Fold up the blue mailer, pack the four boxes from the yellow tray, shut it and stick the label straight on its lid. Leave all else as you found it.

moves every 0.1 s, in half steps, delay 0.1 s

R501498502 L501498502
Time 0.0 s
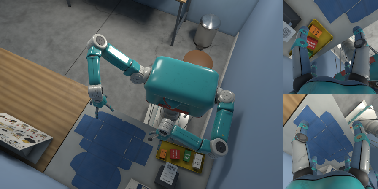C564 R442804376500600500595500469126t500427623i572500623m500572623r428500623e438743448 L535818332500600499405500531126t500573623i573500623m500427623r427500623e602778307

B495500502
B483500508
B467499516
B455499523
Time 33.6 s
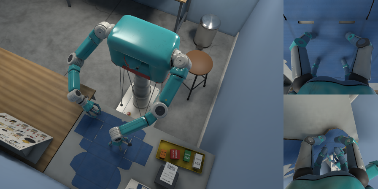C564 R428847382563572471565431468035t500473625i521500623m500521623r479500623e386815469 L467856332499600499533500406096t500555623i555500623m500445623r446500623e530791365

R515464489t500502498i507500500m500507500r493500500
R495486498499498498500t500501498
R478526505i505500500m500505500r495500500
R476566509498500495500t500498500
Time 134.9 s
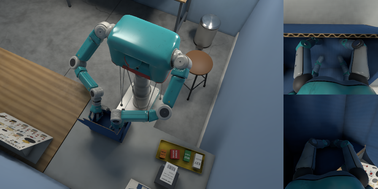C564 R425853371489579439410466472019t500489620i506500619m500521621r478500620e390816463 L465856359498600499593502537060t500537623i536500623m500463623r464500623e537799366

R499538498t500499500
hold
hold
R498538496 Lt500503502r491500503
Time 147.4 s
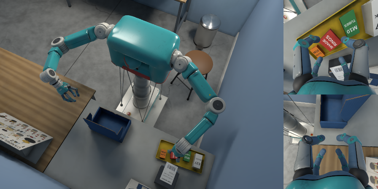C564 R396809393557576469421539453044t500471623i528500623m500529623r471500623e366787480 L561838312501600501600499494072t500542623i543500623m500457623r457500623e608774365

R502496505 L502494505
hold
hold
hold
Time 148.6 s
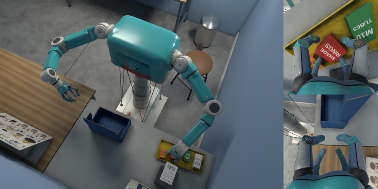C564 R396809394557576469421539453044t500471623i528500623m500529623r471500623e366787480 L560853313500600501600500493072t500542623i543500623m500457623r457500623e606782366

hold
Lt500495500i496500500m500504500r504500500
Li490500500m500505500r505500500
Lt500495500i495500500r505500500
Lt500494500i495500500m500505500r505500500
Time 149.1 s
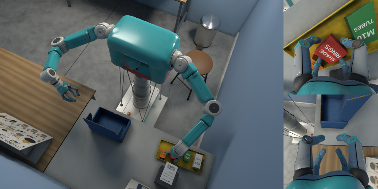C564 R396809394557576469421539453044t500471623i528500623m500529623r471500623e366787480 L560853313500600501600500493065t500538624i539500623m500460623r460500623e606782366

Li496500500m500505500r505500500
Lt500498500i498500500m500501500r501500500
Lt500495499i493500499m500507499r507500499
Lt500492497i488500497m500512497r511500497
Lt500490497i486500496m500515496r515500496
Lr513500496
Lm500513497r512500497
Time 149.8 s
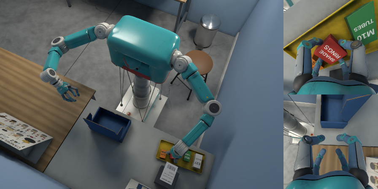C564 R396809394557576469421539453044t500471623i528500623m500529623r471500623e366787480 L560853313500600501600500493055t500533623i534500623m500465623r465500623e606782366

Li488500497
hold
L501490502
L500452500
L498412501
L484396514500494500500
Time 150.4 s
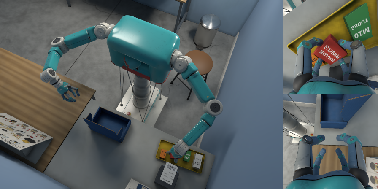C564 R396809394557576469421539453044t500471623i528500623m500529623r471500623e366787480 L560847313500600501600500493055t500533623i534500623m500465623r465500623e607780366

L462406533500486500500
L431442556500474500500
L406476574500464500500
L394494586500460500500
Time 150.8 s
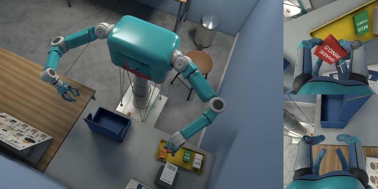C564 R396809394557576469421539453044t500471623i528500623m500529623r471500623e366787480 L549831321500600500600500507055t500533623i534500623m500465623r465500623e608773365

L394498586502460499500
L392498587502460499500e437526474
L393496584500460500500
L394496586500460500500
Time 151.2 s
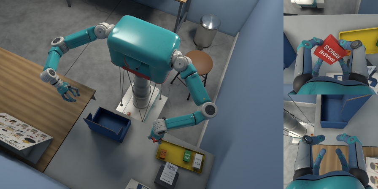C564 R396809394557576469421539453044t500471623i528500623m500529623r471500623e366787480 L526831339500600501594500535055t500533623i534500623m500465623r465500623e597779360

L395496588500460500500
L396498585500460500500
L394498586500460500500
L394496586500460500500
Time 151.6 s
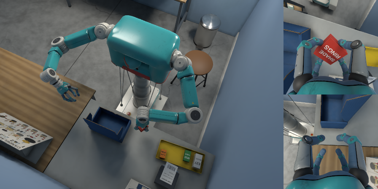C564 R396809394556576469421539453044t500471623i528500623m500529623r471500623e366787480 L503831357500600500580500561055t500533623i534500623m500465623r465500623e578786356

L392496582500460500500e380500502
L391498565500462500500e382488507
L389500542498466501500
L393502516501474502500
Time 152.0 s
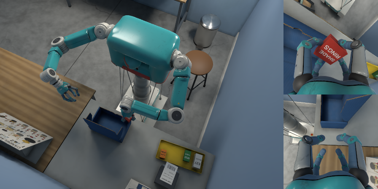C564 R396809394556576469421539453044t500471623i528500623m500529623r471500623e366787480 L479831372500600500559500580055t500533623i534500623m500465623r465500623e552787356

L401500495501480502500
L405500480499484503500
L407502474498486501500
L407502474500486500500
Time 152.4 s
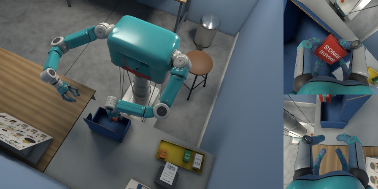C564 R396809394556576469421539453044t500471623i528500623m500529623r471500623e366787480 L457832370500600500547500588055t500533623i534500623m500465623r465500623e532786362

L412502476500488500500
L445500485499492503500
L482498495
hold
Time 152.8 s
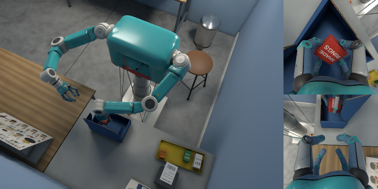C564 R396809394557576469421539453044t500471623i528500623m500529623r471500623e366787480 L442833366500600501540500592055t500533623i534500623m500465623r465500623e515781371

hold
hold
hold
hold
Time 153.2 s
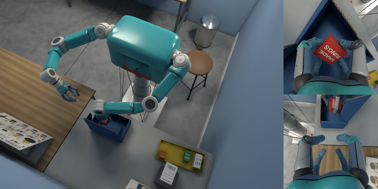C564 R396809394557576469421539453044t500471623i528500623m500529623r471500623e366787480 L443833366499600500540500592055t500533623i534500623m500465623r465500623e515781371

L503498501499500498500
hold
hold
L501528502
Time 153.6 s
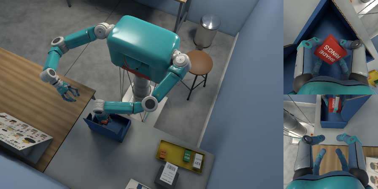C564 R396809394557576469421539453044t500471623i528500623m500529623r471500623e366787480 L443833366500600500540500592055t500533623i534500623m500465623r465500623e515781371

L501560502
L501576502
L501572502
L501556502
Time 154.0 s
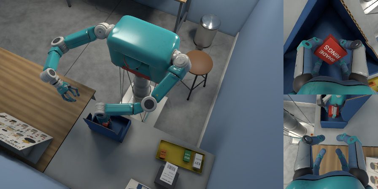C564 R396809394557576469421539453044t500471623i528500623m500529623r471500623e366787480 L443846366500600500540500592055t500533623i534500623m500465623r465500623e515786374

L503538501t500494499i491500498m500510498r509500499
L501518502t500498500i497500500m500503500r503500500
Lt500501500i501500500m500499500r499500500
Lt500502500i502500500m500498500r498500500
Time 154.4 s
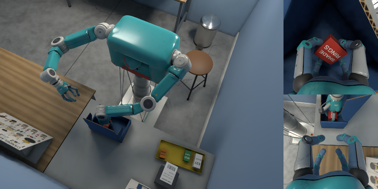C564 R396809394557576469421539453044t500471623i528500623m500529623r471500623e366787480 L443854366500600500540500592057t500534623i534500623m500464623r465500623e514791376

Lt500503500i503500500m500497500r497500500
Lt500504500i503500500m500497500r497500500
Lt500503500i503500500
Lt500503500m500499500
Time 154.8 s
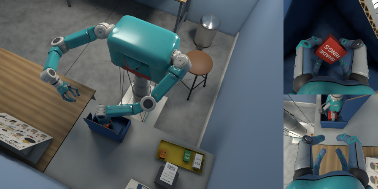C564 R396809394557576469421539453044t500471623i528500623m500529623r471500623e366787480 L443854366500600500540500592063t500537623i537500623m500461623r462500623e514791377

Li502500500
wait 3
L500446500e505472482
L504396500t500504500i504500500m500496500r496500500
L525384506500502500500t500510500i510500500m500490500r490500500
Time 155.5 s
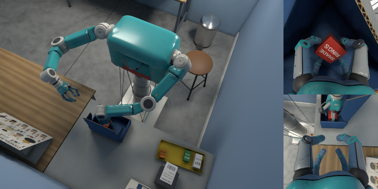C564 R396809394557576469421539453044t500471623i528500623m500529623r471500623e366787480 L443850366500600500540500592066t500540623i539500623m500461623r461500623e514789375

L551406516500506500500t500509500
L586442525500510500500
L611476531500512500500
L623490529502514499500e609522455
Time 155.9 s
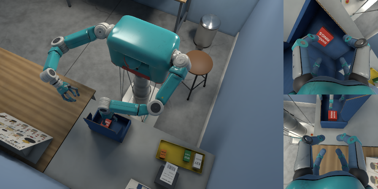C564 R396809394557576469421539453044t500471623i528500623m500529623r471500623e366787480 L453830368499600500544501590083t500548623i548500623m500452623r452500623e526783365

L625492524502514499500e610512461
L625494500502516499500
L626496473502518499500
L621498447502518499500
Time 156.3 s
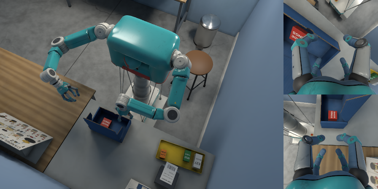C564 R396809394557576469421539453044t500471623i528500623m500529623r471500623e366787480 L479829372499600500553501585085t500549623i549500623m500451623r451500623e550787356

L617500433502516499500
L613500429500516500500
L613500429499518498500
L614498426499518498500
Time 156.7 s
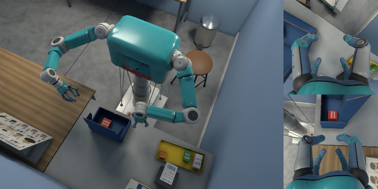C564 R396809394557576469421539453044t500471623i528500623m500529623r471500623e366787480 L505829359499600500563500577085t500549623i549500623m500451623r451500623e577784355

L612498427500516500500
L614500426500516500500
L614500428500518500500
L613498429500518500500
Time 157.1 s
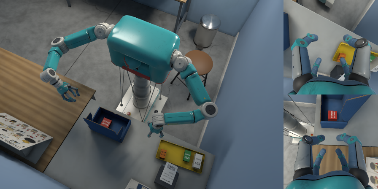C564 R396809394557576469421539453044t500471623i528500623m500529623r471500623e366787480 L530829343499600500573500569085t500549623i549500623m500451623r451500623e600777361

L613498429500518500500
L614500426500516500500
L614502426500516500500
L609504431500516500500
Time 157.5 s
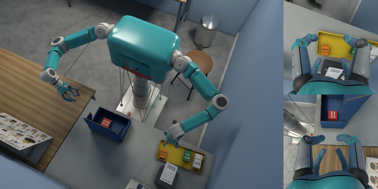C564 R396809394557576469421539453044t500471623i528500623m500529623r471500623e366787480 L554830328499600501581500559085t500549623i549500623m500451623r451500623e614770369

L606506434497514499500e517482512
L606510434497512499500
L602512434500512500500
L601516436500512500500
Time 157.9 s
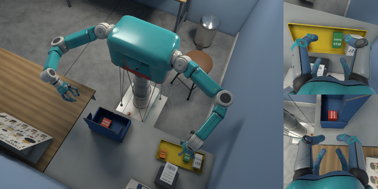C564 R396809394557576469421539453044t500471623i528500623m500529623r471500623e366787480 L578831313499600500586500550085t500549623i549500623m500451623r451500623e618767372

L592514441499512498500
L559506465
L521500488
hold
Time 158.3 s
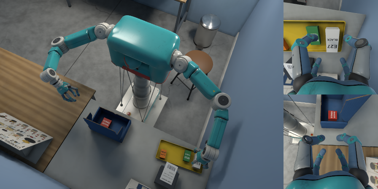C564 R396809394557576469421539453044t500471623i528500623m500529623r471500623e366787480 L596834302500600501590500544085t500549623i549500623m500451623r451500623e615770370

hold
hold
hold
L501532502
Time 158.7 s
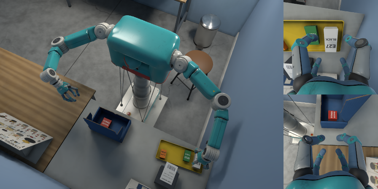C564 R396809394557576469421539453044t500471623i528500623m500529623r471500623e366787480 L596834301500600501590500544085t500549623i549500623m500451623r451500623e615770370

L503566501
L501572502500502500500
L501554502
L501528502
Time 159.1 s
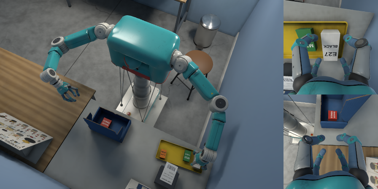C564 R396809394557576469421539453044t500471623i528500623m500529623r471500623e366787480 L596847301500600501590500543085t500549623i549500623m500451623r451500623e614776369

L501508502
hold
Lt500496500i496500500m500504500r504500500
Lt500495500i495500500m500505500r505500500
Lt500495500i495500500m500505500r505500500
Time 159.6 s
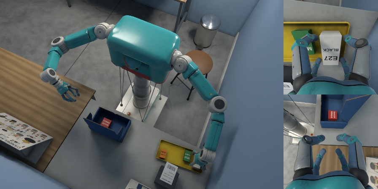C564 R396809394557576469421539453044t500471623i528500623m500529623r471500623e366787480 L596849301500600500590500543082t500547623i548500623m500452623r452500623e613778369

Lt500495500i495500500m500505500r505500500
Lt500495500i495500500m500505500r505500500
Lt500495500i495500500m500505500r505500500
Lt500495500i495500500m500505500r505500500
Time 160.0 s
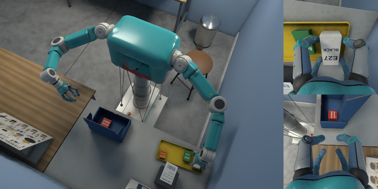C564 R396809394557576469421539453044t500471623i528500623m500529623r471500623e366787480 L596849301500600500590500543070t500541623i542500623m500458623r458500623e613778369

Lt500495500i495500500m500505500r505500500
Lt500495500i495500500m500505500r505500500
Lt500498500i498500500m500502500r502500500
Lt500495499i492500499m500507499r507500499
Lt500491497i487500497m500513497r512500497
Lt500490497i485500496m500515496r514500496
Li486500497m500514497r513500497
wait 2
L500452500
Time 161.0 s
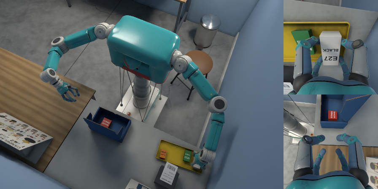C564 R396809394557576469421539453044t500471623i528500623m500529623r471500623e366787480 L596849301500600500590500543061t500536623i537500623m500463623r463500623e613778369

L496406502
L482390513
L457406531e521448512
L426442549e516460510
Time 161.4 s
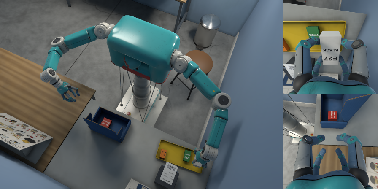C564 R396809394557576469421539453044t500471623i528500623m500529623r471500623e366787480 L593832303500600500590500543061t500536623i537500623m500463623r463500623e616770370

L398476566501502502500
L387494576
L385496576501502502500
L385496576
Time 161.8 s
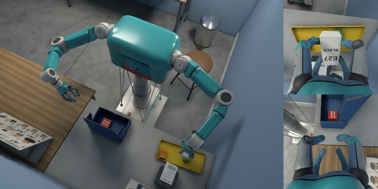C564 R396809394557576469421539453044t500471623i528500623m500529623r471500623e366787480 L571827317500600500591500542061t500536623i537500623m500463623r463500623e618765372

L385498576500502500500
L385498576500502500500
L385496576
L386496574501502502500
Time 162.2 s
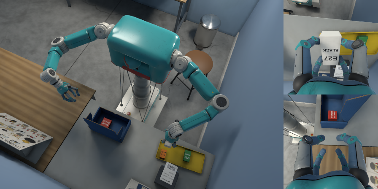C564 R396809394557576469421539453044t500471623i528500623m500529623r471500623e366787480 L546827333500600500591500541061t500536623i537500623m500463623r463500623e612770367

L386498574
L387496576500502500500e410532462
L385496576500502500500e400526464
L385496576500502500500
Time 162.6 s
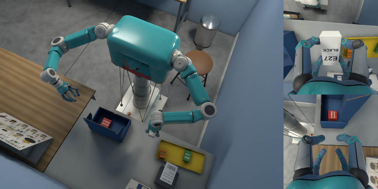C564 R396809394556576469421539453044t500471623i528500623m500529623r471500623e366787480 L522827349500600500592500540061t500536623i537500623m500463623r463500623e596777359

L387496576
L387498576501502502500
L386498574
L384498559500502500500
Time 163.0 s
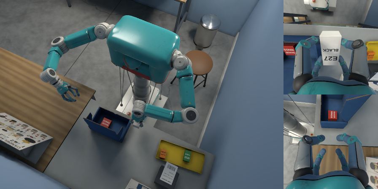C564 R396809394556576469421539453044t500471623i528500623m500529623r471500623e366787480 L497827364499600501592500538061t500536623i537500623m500463623r463500623e571783354

L383498538500502500500
L398502498
L416504459501502502500
L429504436
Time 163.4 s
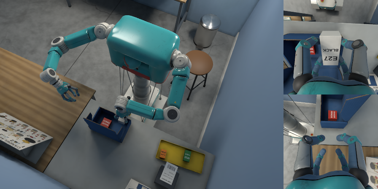C564 R396809394557576469421539453044t500471623i528500623m500529623r471500623e366787480 L473828368500600501593500537061t500536623i537500623m500463623r463500623e546784356

L439504433498502501500
L463500458
L489498485
hold
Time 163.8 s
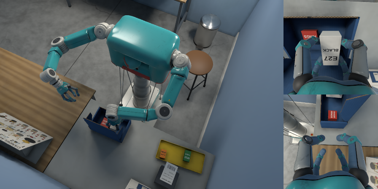C564 R396809394557576469421539453044t500471623i528500623m500529623r471500623e366787480 L462829357500600501593500536061t500536623i537500623m500463623r463500623e535781359

hold
L501530502
L501562502
L501574502
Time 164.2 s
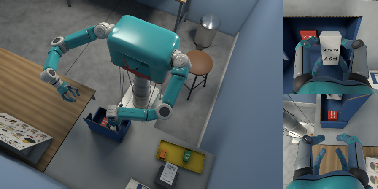C564 R396809394557576469421539453044t500471623i528500623m500529623r471500623e366787480 L463834357500600501593500536061t500536623i537500623m500463623r463500623e535782359

L501572502
L501556502
L503538501t500494499i490500498m501510498r509500498
L503518501t500498500i497500500m500503500r503500500
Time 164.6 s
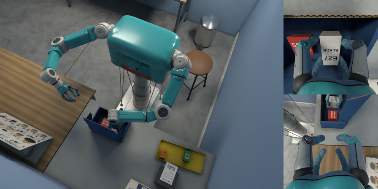C564 R396809394557576469421539453044t500471623i528500623m500529623r471500623e366787480 L463848357500600500593500536061t500536623i537500623m500463623r463500623e535790362

L501504502t500501500i501500500m500499500r499500500
Lt500502500i502500500m500498500r498500500
Lt500503500i503500500m500497500r497500500
Lt500504500i504500500m500496500r496500500
Lt500507500i506500500m500493500r493500500
Lt500505500m500495500r495500500
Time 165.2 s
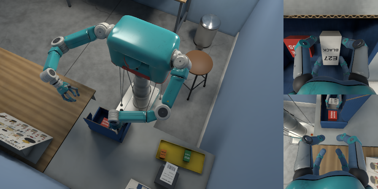C564 R396809394557576469421539453044t500471623i528500623m500529623r471500623e366787480 L463850357500600500593500536068t500540623i541500623m500459623r460500623e535791363

Li503500500m500497500
Li501500500
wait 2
L500444500e500470487
L505396506t500496500i496500500m500504500r504500500e509448476
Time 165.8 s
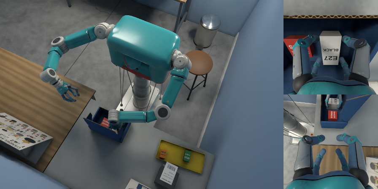C564 R396809394557576469421539453044t500471623i528500623m500529623r471500623e366787480 L463850357500600500593500536077t500545623i545500623m500455623r455500623e535791363

L528396533t500495500i495500500m500505500r505500500
L556430560500498500500t500495500i495500500m500505500
L583460566502494499500t500498500i498500500m500502500r502500500
L600480551502494499500t500495499i492500499m500508499r508500499
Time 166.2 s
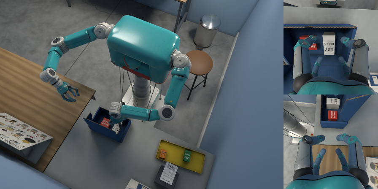C564 R396809394557576469421539453044t500471623i528500623m500529623r471500623e366787480 L468831363499600500593501537069t500541623i541500623m500459623r459500623e541783358

L606492500502494499500t500498500i497500500m500503500r503500500
L608498447502492499500t500494499i492500499m500508499r508500499
L603500413500492500500t500501500i502500500m500498500r498500500
L599500404499494498500
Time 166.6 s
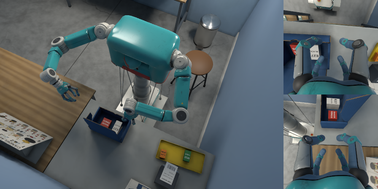C564 R396809394557576469421539453044t500471623i528500623m500529623r471500623e366787480 L490829364499600501591501542061t500537623i537500623m500463623r464500623e562784354

L597500403499494498500r496500501
L597500405500494500500
L597502403500494500500
L595506404500494500500
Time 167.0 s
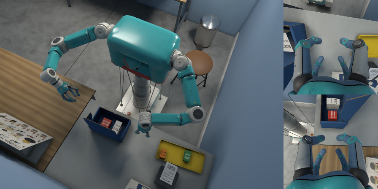C564 R396809394557576469421539453044t500471623i528500623m500529623r471500623e366787480 L511829344499600500589500546064t500538623i538500623m500462623r461500623e583781355

L591516410500496500500
L588526414500496500500
L583536418500496500500e526496510
L576538426
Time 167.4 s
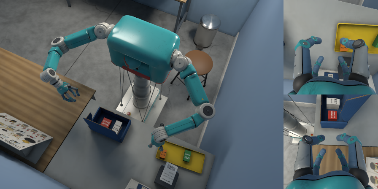C564 R396809394557576469421539453044t500471623i528500623m500529623r471500623e366787480 L531833324499600501587500549064t500539623i539500623m500461623r461500623e595778359

L545524455497498499500
L516506486
hold
hold
